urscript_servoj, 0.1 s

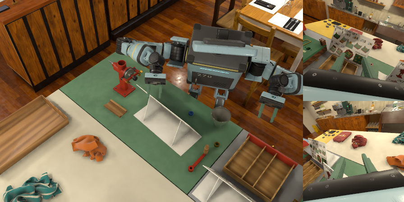R joints 148 76 -93 136 -119 63 60, 508 -284 365, 90 16 -40, 17 -98 0, 50. L joints 112 74 -53 136 -119 71 54, 504 285 364, 90 -18 -40, -19 -98 1, 50. Torso joints 398. Base. Camera 1473 -40 1501, -62 -17 -76, -26 97 0
servoj([2.5911, 1.3272, -1.6172, 2.3696, -2.0795, 1.1050, 1.0478]) # right
rq_move(140) # right
servoj([1.9633, 1.2952, -0.9216, 2.3764, -2.0761, 1.2354, 0.9389]) # left
rq_move(138) # left
set_torso([0.398])
set_base([0.000, 0.000, 0.0000])

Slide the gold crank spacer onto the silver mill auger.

servoj([2.5932, 1.3348, -1.6153, 2.3748, -2.0769, 1.1042, 1.0457]) # right
servoj([1.9672, 1.2939, -0.9197, 2.3825, -2.0758, 1.2424, 0.9436]) # left
set_base([0.005, 0.006, 0.0002])
